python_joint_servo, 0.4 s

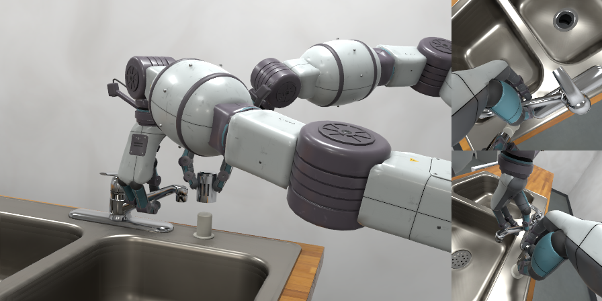R joints -15 140 55 97 93 -48 61, 858 -141 121, 0 22 -98, 100 0 0, 31, tips 22 31 153, 30 80 154, 6 84 154. L joints 134 1 -78 37 88 -101 125, 962 -99 86, -2 -65 -76, -3 -76 65, 14, tips 22 -41 153, 30 -77 154, 6 -73 155. Torso joints 275. Camera 532 837 362, 28 -95 -17, -95 -29 6
right.servo_j([-0.257, 2.436, 0.965, 1.695, 1.627, -0.836, 1.062])
right.gripper.move(0.031)
right.move_thumb(0.022, 0.031, 0.153)
right.move_index(0.030, 0.080, 0.154)
right.move_middle(0.006, 0.084, 0.154)
left.servo_j([2.336, 0.014, -1.370, 0.644, 1.533, -1.762, 2.181])
left.gripper.move(0.014)
left.move_thumb(0.022, -0.041, 0.153)
left.move_index(0.030, -0.077, 0.154)
left.move_middle(0.006, -0.073, 0.155)
torso.move(0.275)

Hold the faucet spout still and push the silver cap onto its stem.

right.servo_j([-0.288, 2.436, 0.933, 1.718, 1.568, -0.788, 1.109])
right.gripper.move(0.016)
right.move_thumb(0.023, 0.058, 0.145)
right.move_index(0.030, 0.066, 0.149)
right.move_middle(0.006, 0.073, 0.151)
left.servo_j([2.337, 0.014, -1.369, 0.644, 1.533, -1.763, 2.180])
left.gripper.move(0.000)
left.move_thumb(0.023, -0.057, 0.148)
left.move_index(0.030, -0.066, 0.150)
left.move_middle(0.006, -0.068, 0.152)
